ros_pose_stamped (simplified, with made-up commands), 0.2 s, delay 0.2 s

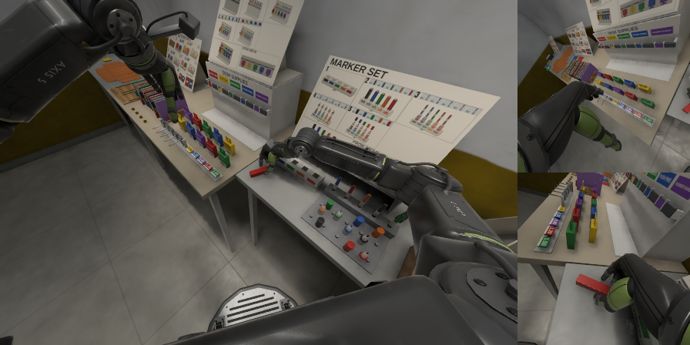R 540 -134 29, -6 34 -94, 98 18 0, 18, tips 15 23 124, 15 69 125, 6 44 74, -10 40 66, -21 39 60. L 555 98 300, 0 0 -100, -100 0 0, 96, tips 15 12 123, 21 -106 124, 4 -106 125, -13 -107 122, -28 -104 102. Base. Camera 100 -18 523, 64 -14 -75, -21 -98 0
right_pose: {position: {x: 0.5401, y: -0.1343, z: 0.0290}, orientation: {x: -0.629, y: -0.757, z: -0.113, w: 0.133}}
right_gripper: {position: 0.0180}
right_thumb: {thumb_x: 0.0151, thumb_y: 0.0235, thumb_z: 0.1241}
right_index: {index_x: 0.0151, index_y: 0.0692, index_z: 0.1254}
right_middle: {middle_x: 0.0062, middle_y: 0.0436, middle_z: 0.0741}
right_ring: {ring_x: -0.0099, ring_y: 0.0400, ring_z: 0.0663}
right_little: {little_x: -0.0213, little_y: 0.0391, little_z: 0.0599}
left_pose: {position: {x: 0.5550, y: 0.0984, z: 0.3004}, orientation: {x: 0.707, y: -0.707, z: -0.001, w: 0.000}}
left_gripper: {position: 0.0960}
left_thumb: {thumb_x: 0.0151, thumb_y: 0.0120, thumb_z: 0.1231}
left_index: {index_x: 0.0211, index_y: -0.1056, index_z: 0.1242}
left_middle: {middle_x: 0.0040, middle_y: -0.1062, middle_z: 0.1253}
left_ring: {ring_x: -0.0126, ring_y: -0.1069, ring_z: 0.1215}
left_little: {little_x: -0.0281, little_y: -0.1044, little_z: 0.1022}
base: {forward: 0.0000, left: 0.0000, turn_left: 0.000}

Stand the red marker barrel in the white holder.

right_pose: {position: {x: 0.5396, y: -0.1324, z: 0.0195}, orientation: {x: -0.632, y: -0.755, z: -0.111, w: 0.133}}
right_gripper: {position: 0.0068}
right_thumb: {thumb_x: 0.0152, thumb_y: 0.0307, thumb_z: 0.1241}
right_index: {index_x: 0.0152, index_y: 0.0604, index_z: 0.1255}
right_middle: {middle_x: 0.0061, middle_y: 0.0437, middle_z: 0.0746}
right_ring: {ring_x: -0.0100, ring_y: 0.0400, ring_z: 0.0663}
right_little: {little_x: -0.0211, little_y: 0.0391, little_z: 0.0600}
left_pose: {position: {x: 0.5548, y: 0.0985, z: 0.3005}, orientation: {x: 0.707, y: -0.707, z: -0.001, w: 0.000}}
base: {forward: 0.0000, left: -0.0001, turn_left: 0.001}
